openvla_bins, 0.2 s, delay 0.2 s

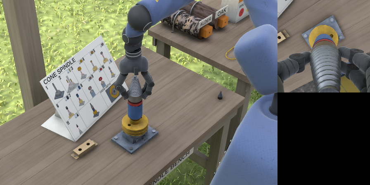R -16 4 1682, 2 79 61, 97 -15 17, 48, tips 0 -35 176, 15 36 178, -15 35 178. Base. Camera 1297, 1 -78 -62

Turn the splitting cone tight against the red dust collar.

128 128 130 128 181 169 55 128 128 128 128 128 128 128 128 128 128 128 128
